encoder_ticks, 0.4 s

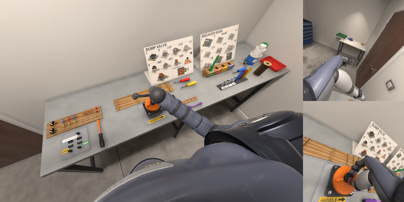R joints 10 23 -31 116 -5 -90 53, 475 -183 1014, 0 -1 -100, 95 -33 0, 12, tips 15 33 124, 23 61 125, 7 60 125, -10 40 66, -21 39 60. L joints -1 139 22 138 -97 102 14, 397 403 1464, 74 40 -54, 48 -88 0, 96, tips 15 12 123, 21 -106 124, 4 -106 125, -13 -107 122, -28 -104 102. Torso joints 915. Base. Head -22 57. Camera 113 -27 1613, 50 -20 -84, -38 -92 0
2157,2306,1698,3372,1990,1025,2645,12,15,33,124,23,61,125,7,60,125,-10,40,66,-21,39,60,2035,3632,2300,3618,949,3212,2203,96,15,12,123,21,-106,124,4,-106,125,-13,-107,122,-28,-104,102,915,0,0,2048,1794,2700

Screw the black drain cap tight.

2216,2530,1663,3345,2459,1338,2187,13,15,33,125,24,61,125,7,60,125,-10,40,66,-21,39,60,2034,3633,2299,3619,949,3212,2204,96,15,12,123,21,-106,124,4,-106,125,-13,-107,122,-28,-104,102,916,0,0,2048,1795,2699
